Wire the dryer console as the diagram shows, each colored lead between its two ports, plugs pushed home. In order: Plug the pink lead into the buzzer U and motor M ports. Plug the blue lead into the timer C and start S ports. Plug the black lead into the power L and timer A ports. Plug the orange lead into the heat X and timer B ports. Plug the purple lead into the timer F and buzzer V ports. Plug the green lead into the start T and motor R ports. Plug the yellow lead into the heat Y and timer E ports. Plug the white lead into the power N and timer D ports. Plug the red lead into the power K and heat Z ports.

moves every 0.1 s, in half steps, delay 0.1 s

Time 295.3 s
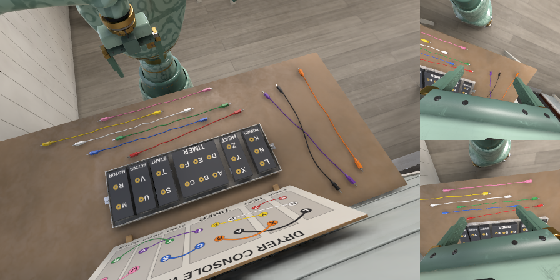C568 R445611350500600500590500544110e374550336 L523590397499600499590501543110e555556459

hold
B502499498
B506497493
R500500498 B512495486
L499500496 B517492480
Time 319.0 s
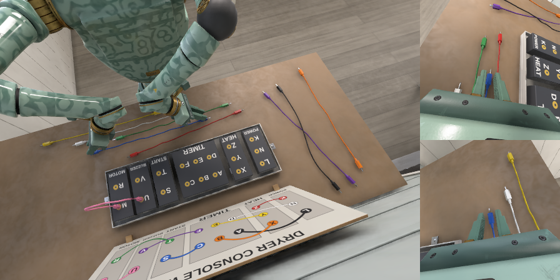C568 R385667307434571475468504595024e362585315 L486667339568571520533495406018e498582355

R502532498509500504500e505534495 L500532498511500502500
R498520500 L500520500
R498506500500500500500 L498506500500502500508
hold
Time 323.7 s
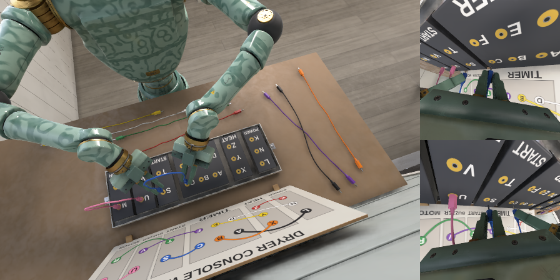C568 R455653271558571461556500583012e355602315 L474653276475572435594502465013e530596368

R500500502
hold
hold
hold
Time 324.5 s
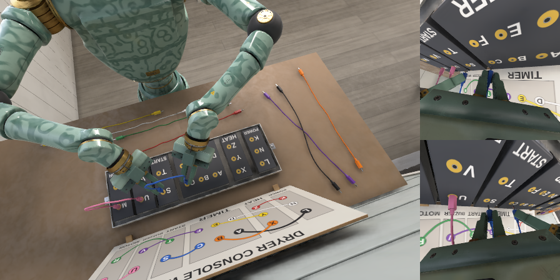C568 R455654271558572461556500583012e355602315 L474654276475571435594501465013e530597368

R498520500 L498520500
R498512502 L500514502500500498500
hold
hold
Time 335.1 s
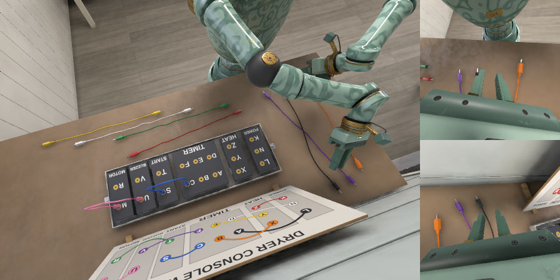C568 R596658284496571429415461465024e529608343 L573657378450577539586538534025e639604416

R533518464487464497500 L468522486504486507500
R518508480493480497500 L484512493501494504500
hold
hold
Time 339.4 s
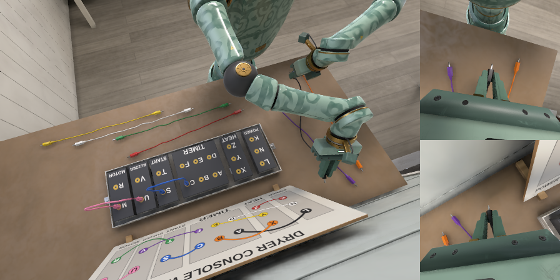C568 R582657284500586449400501502012e513607336 L574656379487594533594501533013e632597410

R432472545524556497500 L537474513480516492500
R433474549523556495500 L537476511478516494500
R435474552525556493500 L535478509478516494500
R438474554522558489500 L532478506476516495500
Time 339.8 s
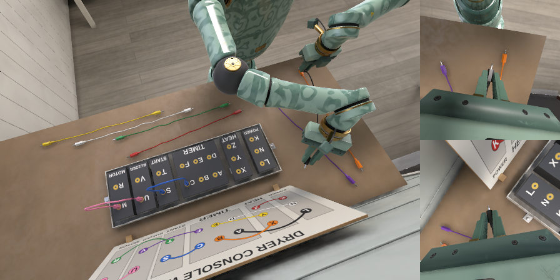C568 R566651295486595471412501547012e504599333 L583650382496599516598501520013e642591418

R441474558522556487500 L527476501477516497500
R443474561519556486500 L524478499479516496500
R446474565519558484500 L524478497477516497500e527502529
R449474566517556482500 L522478497477514497500e527510529
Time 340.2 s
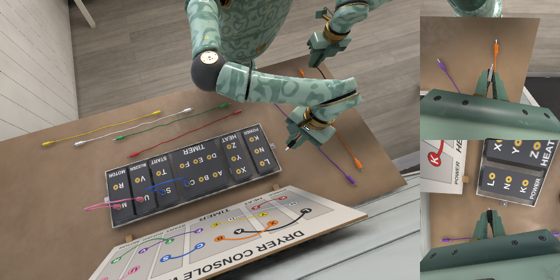C568 R555647306488598488436502576012e493594332 L588646382499600500600501509013e647590423

R453474567514554481500 L518478496477514499500e524510528
R455476567512556479500 L515478493477516499500
R459474568510558478500 L510476490476516501500
R462474571507556476500 L506476491476516501500
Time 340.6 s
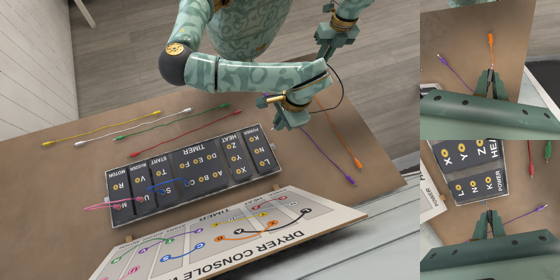C568 R544641322503600500478501598012e470589334 L592640380499598480600500496013e654593431

R464474573505556476500 L506478491478516501500
R466476571503554477500 L506478489478514503500
R473480557500544482500 L504482491480512502500
R480484541499532488500 L503488495486508501500
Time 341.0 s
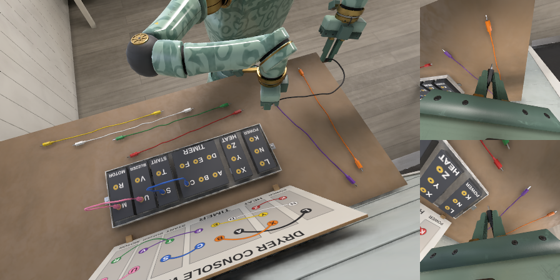C568 R537636335518598497513500599012e456589339 L594636378495594466599500486013e657595435

R488492523501516494500 L502494498494504501500
hold
hold
hold
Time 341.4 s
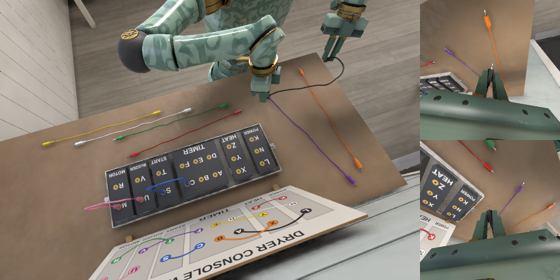C568 R535635339522597495524499597012e451589342 L594635377494592462599500483013e658597437

hold
B500501498
B500504489
B500508475
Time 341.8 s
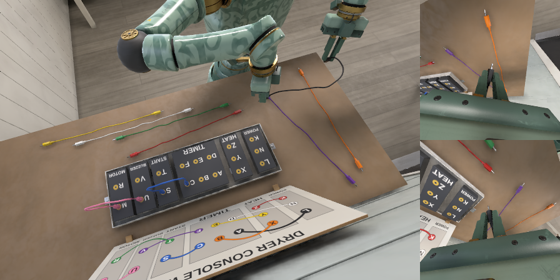C568 R534635339522597495525500597012e450589343 L593635377493592462598500482013e658597435

B501513461
B501518450
B501521439
B501523433
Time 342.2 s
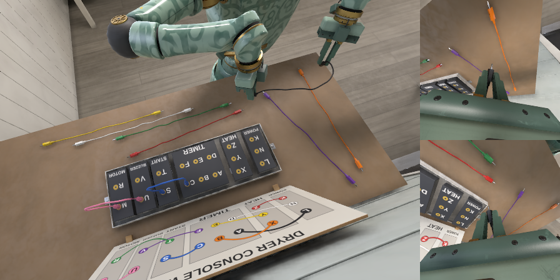C568 R523635343521597492539500592012e440589359 L587635372488592463595500467013e659597420

B502524429
B502524428
B502524431
B501521439
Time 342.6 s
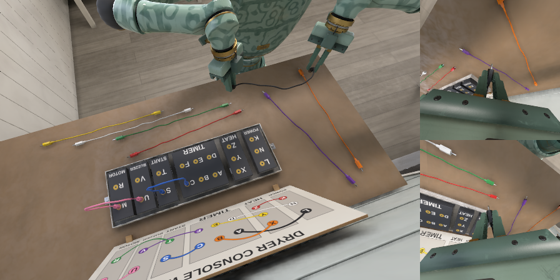C568 R507635352519597487558500581012e429589386 L575635366480592467585500448013e657597397

B501518446
B501515457
R500500500 B500510471
B500505485
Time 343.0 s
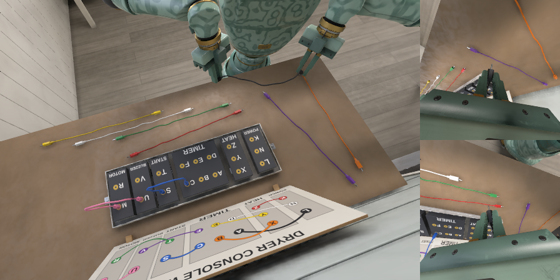C568 R498635359517597485569500573012e426589403 L568635363476592470577500437013e653597383

hold
hold
hold
hold
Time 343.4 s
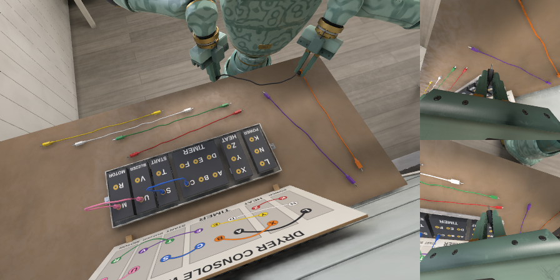C568 R497635359517597485569500572012e426589404 L567635363475592470577500436013e652597383

hold
R499500494 L497500495
R498502464497500496500 L481500467496498503500
R497502427492502493500 L464502434491496508500
R495504399490502490500 L449502404488494511500
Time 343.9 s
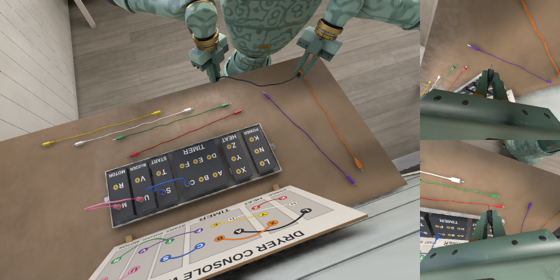C568 R497635354518597484569499572012e427590401 L565635358474591468578500437013e649599381

R494506383487504488500 L440502388486494511500
R492506377485504489500 L437504387484494512500
R492504375485502487500 L437502385484492514500
R492504377485502487500 L439500384484492512500
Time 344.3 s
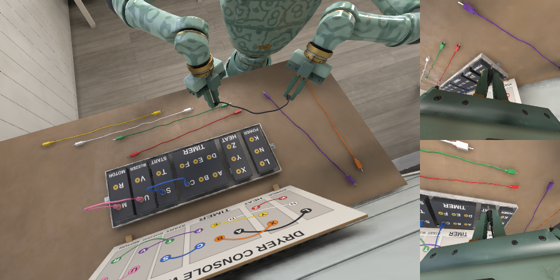C568 R496637331525594477570499571012e431593395 L554636337470587460580500440013e639604377

R492506375483504489500 L439502384482494512500
R494508376483504487500e547516453 L439506386480494512500
R497514378481504486500 L445514387479494515500
R504540391473504479500 L464538397472494520500
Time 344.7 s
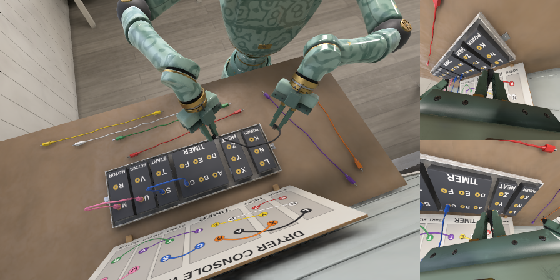C568 R495639301535587466571499570012e444598382 L539638308465578448583501445013e617611373

R510566410468502474500 L486564415464496524500
R507564445475502479500 L500562451469500519500
R503548477485502487500 L502546481482500510500
R501522496491502494500 L502524498491500506500
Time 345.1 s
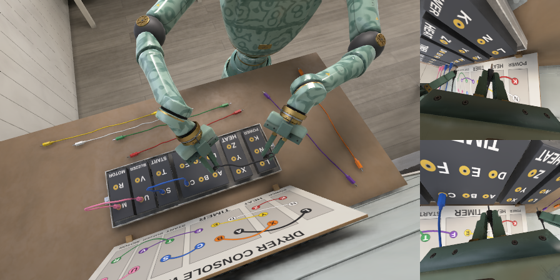C568 R497652284547574452572499569012e448611380 L536650293457560433584501446013e616623376

L500508502
R500500502 L500500502500500500500
hold
hold
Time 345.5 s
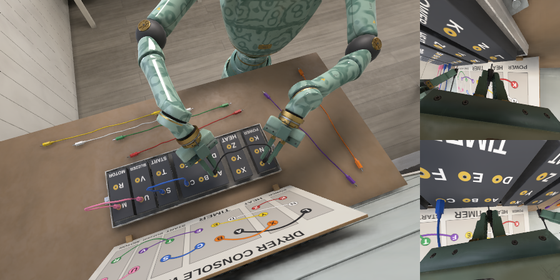C568 R497654284548571449573500569012e448612381 L536652292456558431584501446013e616624377

hold
hold
hold
hold
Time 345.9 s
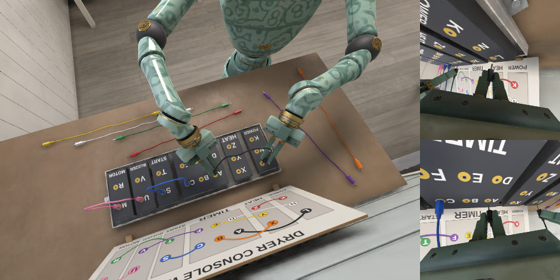C568 R497654284548571449573500569012e448612381 L536652292456558431584501446013e616624377

hold
hold
hold
hold
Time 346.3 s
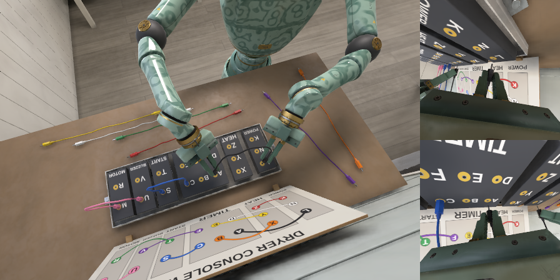C568 R497654284548571449573500569012e448612381 L536652292456558432584501446013e616624377

R500508502 L500508500
R502520502 L500520500
R502524502 L500524500
R500520502 L500520500
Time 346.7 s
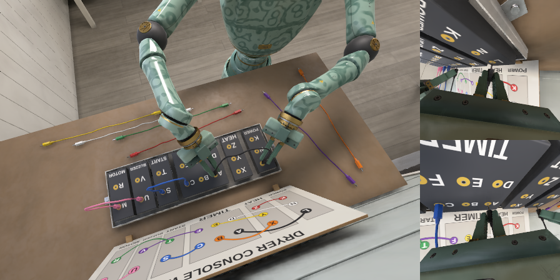C568 R497657284548571449573500569012e448613381 L536655292456558432584501446013e616625377

R498514502 L500512502
hold
hold
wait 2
R500510500 L500512500
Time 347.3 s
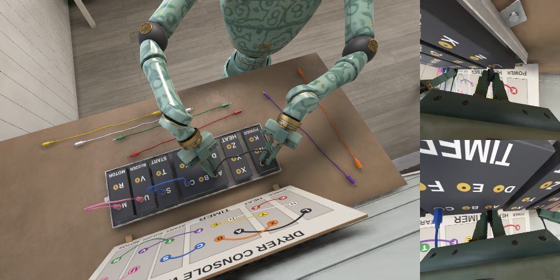C568 R497658284548571448573500568012e448614381 L536657292456557431584501447013e615626378

R500514500 L500520500502500500500
R500516500 L500526500
R502516500 L500530500504500497500
L500524500
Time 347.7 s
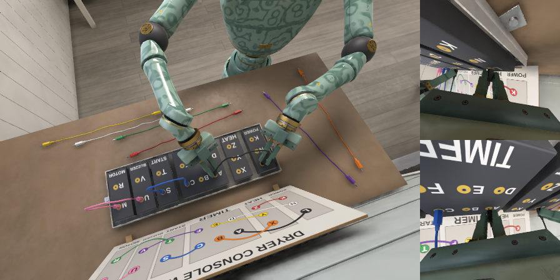C568 R497659284548571448573500568012e449615381 L536659292455557431585501447013e615628378

R502514500504498501500
hold
R502516500 L500522500
R502524500 L500514500
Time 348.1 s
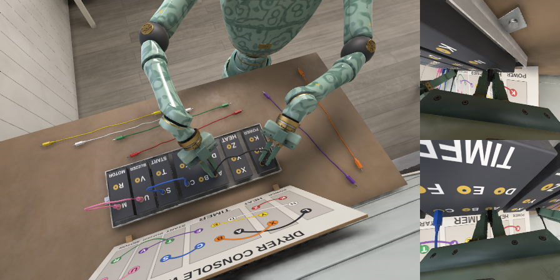C568 R497659284548571449573500569012e449615381 L536659292455557431585501447013e615628378

R502534500505500503500 L500504500504500499500
L500502500
R500524502
hold
